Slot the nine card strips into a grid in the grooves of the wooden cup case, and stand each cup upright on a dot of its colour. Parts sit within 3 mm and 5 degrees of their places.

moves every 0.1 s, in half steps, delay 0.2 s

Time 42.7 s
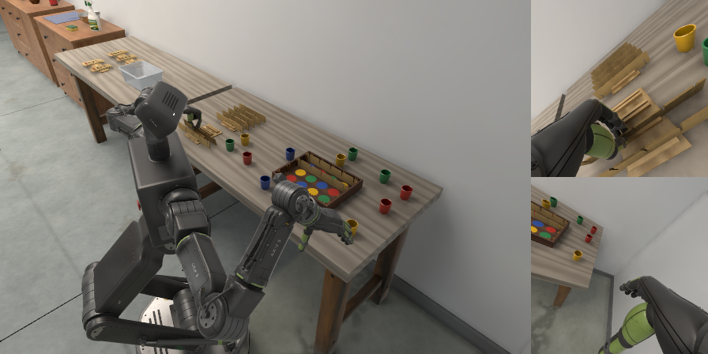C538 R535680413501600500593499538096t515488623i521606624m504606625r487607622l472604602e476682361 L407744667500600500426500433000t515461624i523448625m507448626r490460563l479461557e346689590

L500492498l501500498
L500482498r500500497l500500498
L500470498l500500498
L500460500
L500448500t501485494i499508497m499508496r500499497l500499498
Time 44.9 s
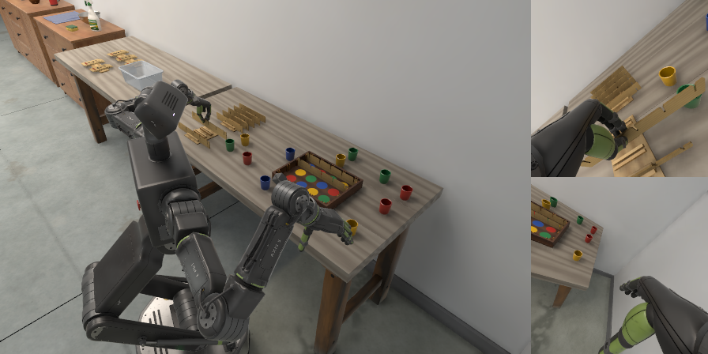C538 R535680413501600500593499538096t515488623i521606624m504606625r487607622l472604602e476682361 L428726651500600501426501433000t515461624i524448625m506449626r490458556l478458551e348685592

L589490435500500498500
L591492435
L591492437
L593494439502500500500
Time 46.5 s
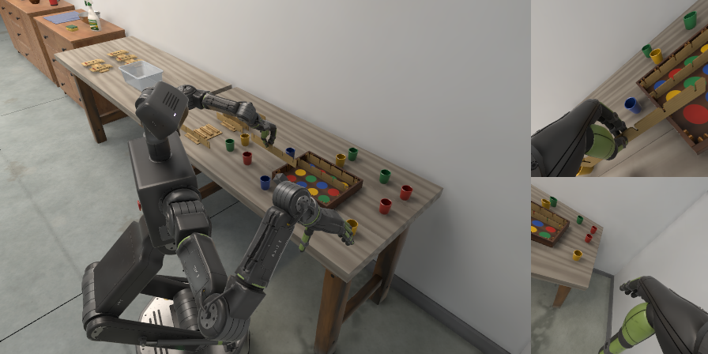C538 R535680413501600500593499538096t515488623i521606624m504606625r487607622l472604602e476682361 L506724591501600504426504433000t515461624i524448625m506449626r490458556l478458551e423676611

L585504433t501485495i497509497r499499500
L585504433
L583504435
L577504441502500498500
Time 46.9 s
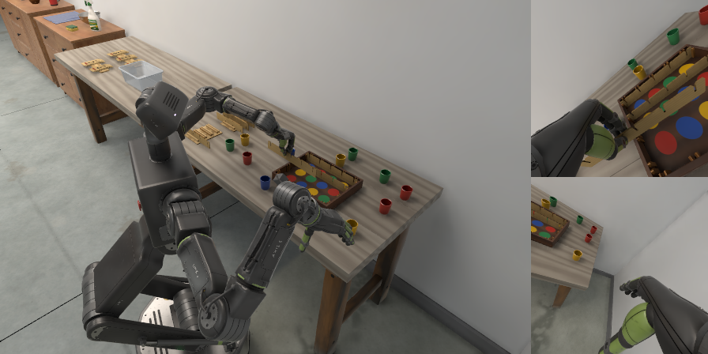C538 R535680413501600500593499538096t515488623i521606624m504606625r487607622l472604602e476682360 L525725576501600505426504433000t515461624i523448626m506449626r490457556l478458551e445675601

L565506449
L540512468e542504462
L518516488e516504484
L504512498
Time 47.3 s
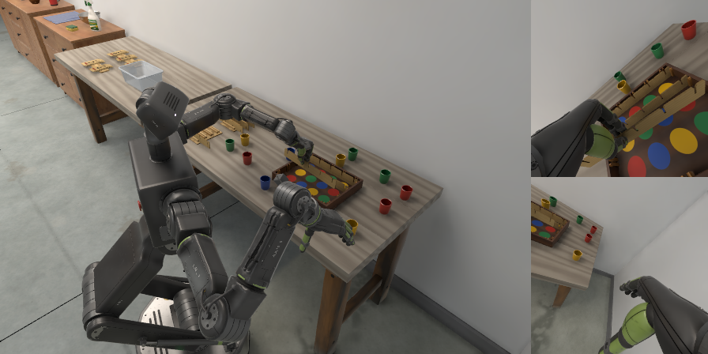C538 R536680413501600500593499538096t515488623i521606624m504606625r487607622l472604602e476682360 L541727563502600506426505433000t514461624i523448626m506449626r489457556l478458551e459676589

hold
hold
hold
hold
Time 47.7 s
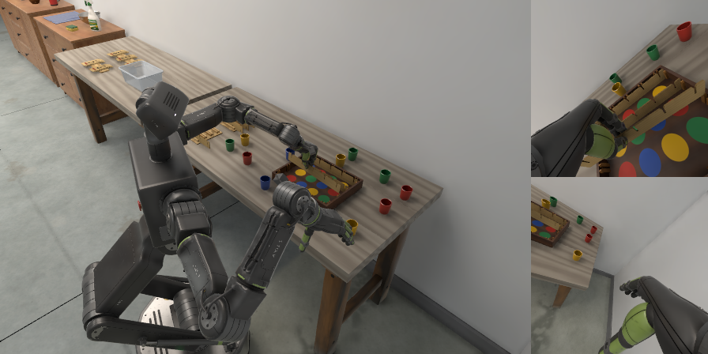C538 R535680413501600500593499538096t515488623i521606624m504606625r487607622l472604602e476682361 L543730563502600506426505433000t514461624i523448626m506449626r489457556l478458551e460677589

hold
L494498502
L492498504
hold
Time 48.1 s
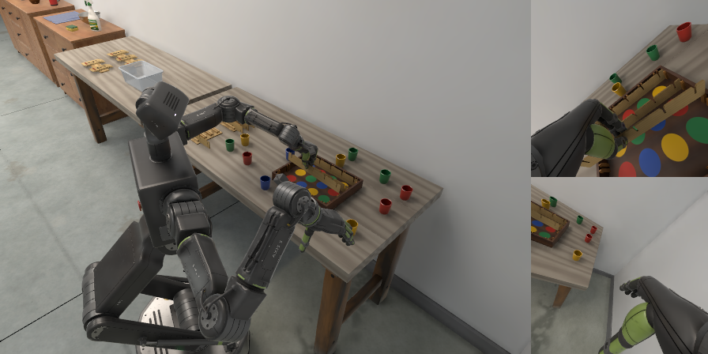C538 R535680413501600500593499538096t515488623i521606624m504606625r487607622l472604602e476682360 L543730562502600506426506433000t514461624i523448626m506449626r489457556l478458551e460677589

Lt500485494i498509496
hold
hold
L498500498500500498500
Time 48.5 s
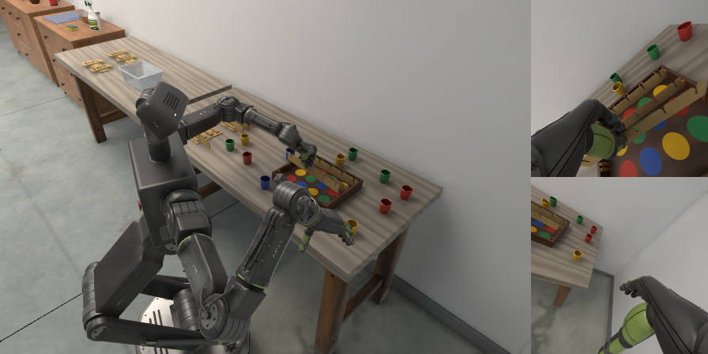C538 R535680413501600500593499538096t515488623i521606624m504606625r487607622l472604602e476682360 L542730563502600506426506433000t514461624i523449626m506449626r489457556l478458551e460677589

L498504496498498496500
L498508496
L498508498500498498500
L498504498
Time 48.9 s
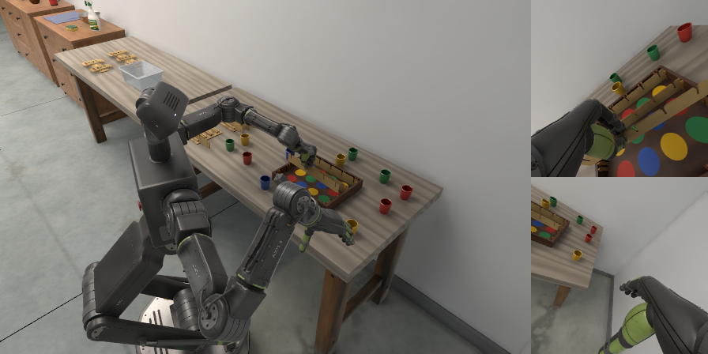C538 R535680413501600500593499538096t515488623i521606624m504606625r487607622l472604602e476682360 L542731562504600505427506432000t513461624i522449625m506448626r489457556l478458551e460678589

hold
hold
hold
L498494500500498496500
L498490502500494492500
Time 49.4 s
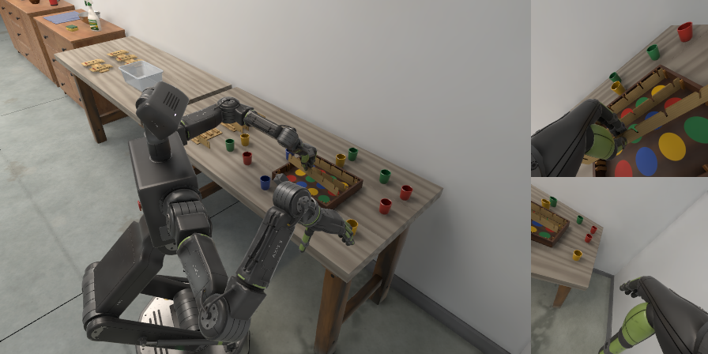C538 R535680413501600500593499538096t515488623i521606624m504606625r487607622l472604602e476682360 L542732562504600505427507432000t513461624i522449625m506448626r489457556l478458551e460678589

L498496502500494492500
L498502502500496494500t503485494m500508496
L496504500
hold
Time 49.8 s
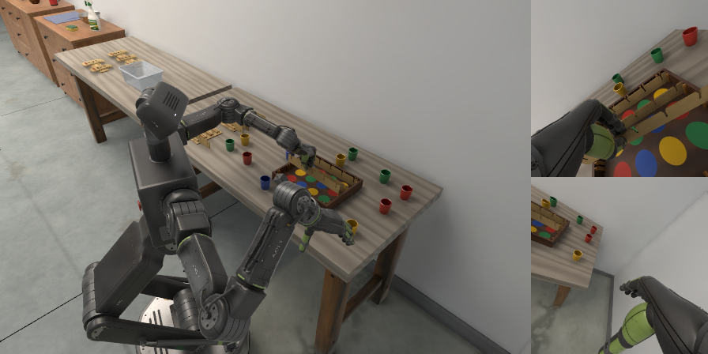C538 R535680413501600500593499538096t515488623i521606624m504606625r487607622l472604602e476682360 L543731562509599505430510429000t513462624i522449625m506449626r489457556l478458551e459679589

hold
hold
L498498502500498500500
L498502502502496498500
L498510500
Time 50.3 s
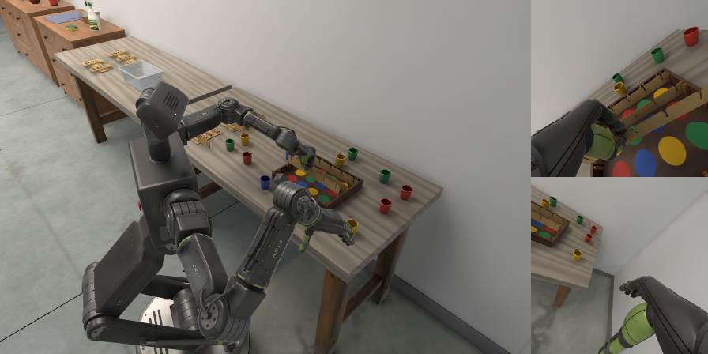C538 R535680413501600500593499538096t515488623i521606624m504606625r487607622l472604602e476682360 L542732562509599506430510429000t513462624i522449625m506449626r489457556l478458551e460679589

L498516500
L500512498
L502506498
L500508500
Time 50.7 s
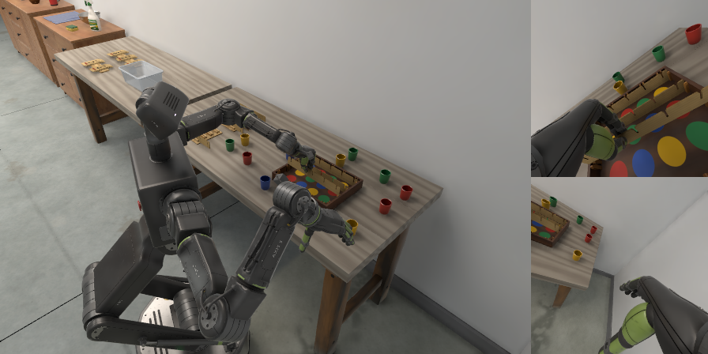C538 R535680413501600500593499538096t515488623i521606624m504606625r487607622l472604602e476682360 L543734561510599507431511428000t513462624i522449625m506449626r489457556l478458551e460681589

L498514500498500498500
L496522502496500498500
L494526502496500496500t504485495i499507497e496510504
L496524502
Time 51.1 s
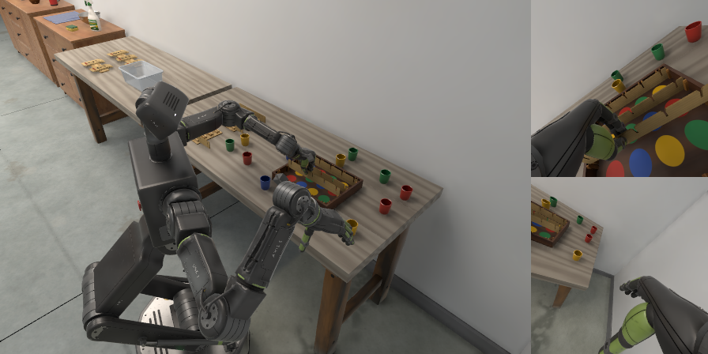C538 R535680413501600500593499538096t515488623i521606624m504606625r487607622l472604602e476682361 L543738562510599505432511428000t513462624i522450625m506448626r489457556l478458551e460683589

L498516502498500498500
L498510500
hold
hold
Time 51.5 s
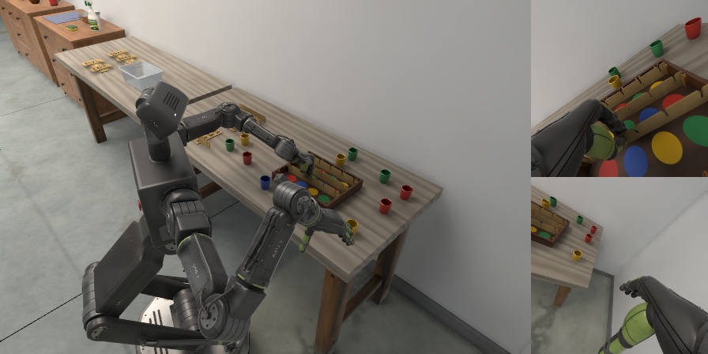C538 R535680413501600500593499538096t515488623i521606624m504606625r487607622l472604602e476682360 L543742562512599504432511428000t514462624i523449625m506448626r489457556l478458551e459684590

L496498502
Lt503488496i499505498m499506497
L498498502500502500500t501496499i500502499m500502499
Lt500501500i500499500m500499500
Lt500503500i500497500m500497500
L498496500500502500500t500505500i500495500m500495500
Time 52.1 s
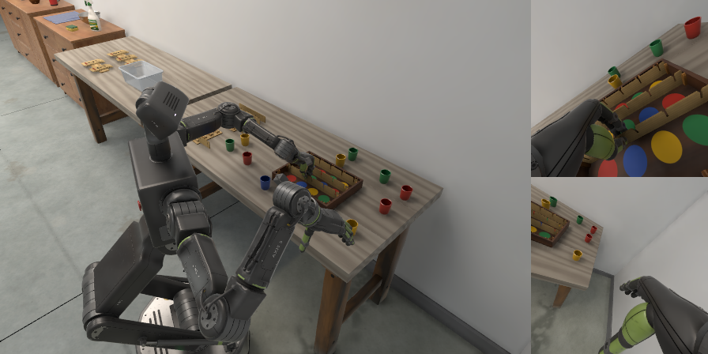C538 R535680413501600500593499538096t515488623i521606624m504606625r487607622l472604602e476682360 L543742562512599504431511428000t514462624i524449625m506448626r489457556l478458551e459685590

L498486500t501517500i500481500m500481499r500502503l501502503
L496470502t501515500m500482499r501503504l500501503
L494446504t501510500i500486500r500502506l501502506
L486430508l500501503
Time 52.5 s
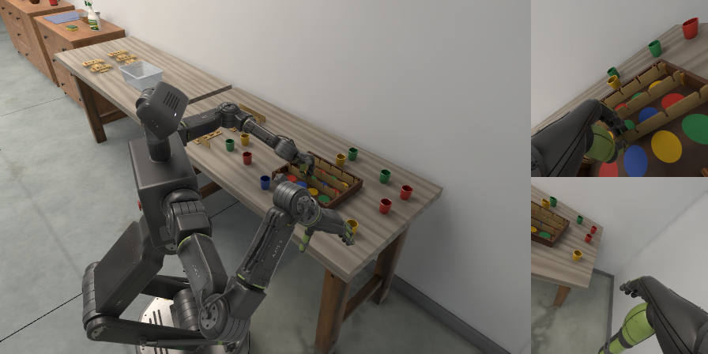C538 R535680413501600500593499538096t515488623i521606624m504606625r487607622l472604602e476682360 L543740562512599504430511429022t514473624i524437625m507436625r490458558l478459552e459683590

L458442528r500500503l501502503e464470532
L429466551r500500502l501501503e437478553
L413484565498500502500r500500502e417488561
L411492565r500500502e413494555
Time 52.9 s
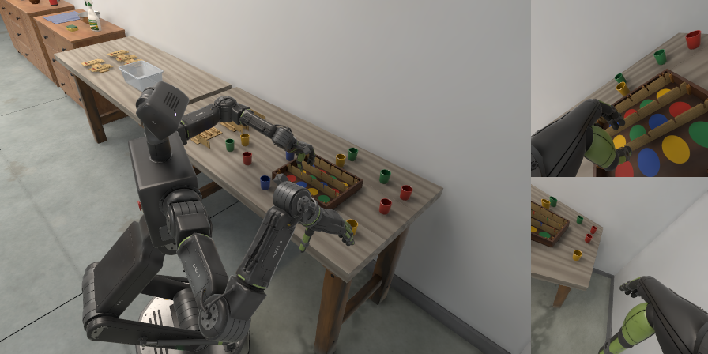C538 R536680413501600500593499538096t515488623i521606624m504606625r487607622l472604602e476682360 L537729566512599504430511429036t515479624i524428625m506427625r490460563l478461557e450677597

L411494565500502502500r500500502l500500501e406498549
L413492565500502502500e400498543
L413494565500502504500e398500535
L415494567e394498527
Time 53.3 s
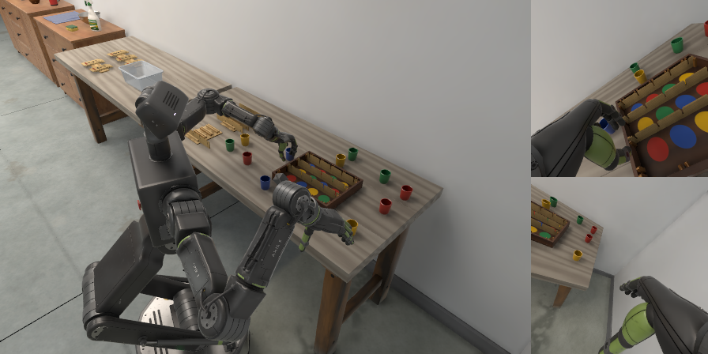C538 R535680413501600500593499538096t515488623i521606624m504606625r487607622l472604602e476682360 L517727581511599503430510429036t515479624i524428625m506427625r490460565l479461559e429677609

L417494569498500502500
L417494571498500504500
L419492573
L423494575498502502500
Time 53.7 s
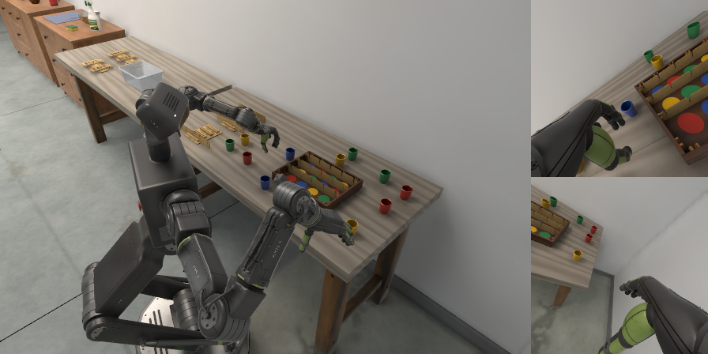C538 R535680413501600500593499538096t515488623i521606624m504606625r487607622l472604602e477682361 L499726595509600503429508430036t515479624i524428625m506427625r490460566l479461559e405677614

L421498573498502504500
L417498571
L415498563500502502500
L411500557500502502500
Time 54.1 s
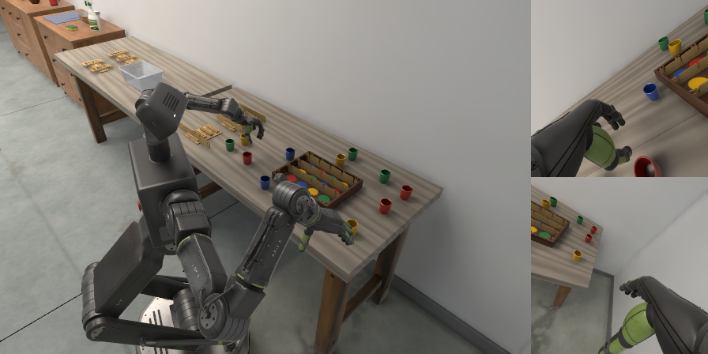C538 R535680413501600500593499538096t515488623i521606624m504606625r487607622l472604602e476682361 L481725612507600502428506431036t515479624i524428625m506427625r490460566l479461559e382680611

L407500551500502504500
L404500547
L402502545498500504500
L402504545e425512447
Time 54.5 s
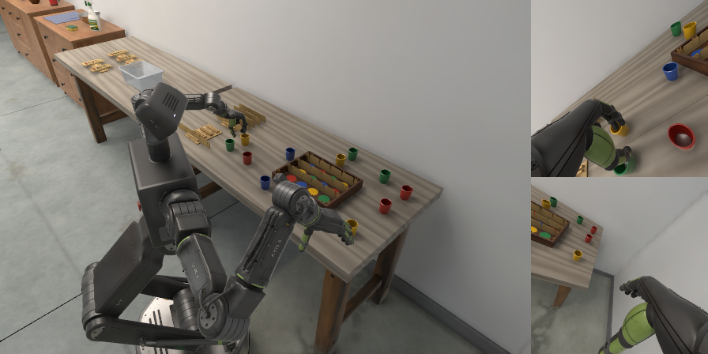C538 R535680413501600500593499538096t515488623i521606624m504606625r487607622l472604602e476682361 L461725624505600502427505432036t515479624i524428625m506427625r490460566l479461559e362682603

L406504549500502502500e437514449
L409506551500502502500e445512451
L409506553e458508456
L409504555498502504500e468508464
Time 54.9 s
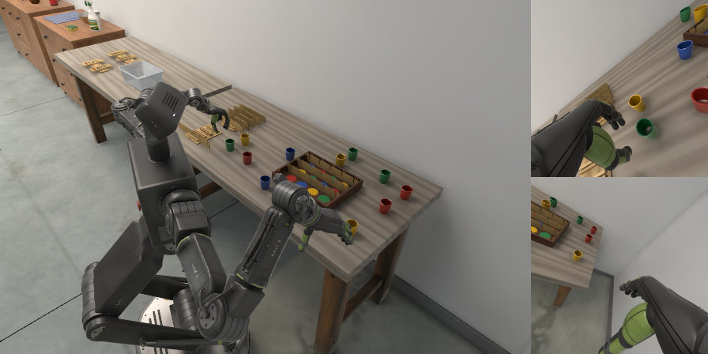C538 R535680413501600500593499538096t515488623i521606624m504606625r487607622l472604602e476682360 L440726635504600501427503432036t515479624i524428625m506427625r490460566l479461559e347684591

L411504557
L413504559
L413506559
L415506559500502504500e494508492
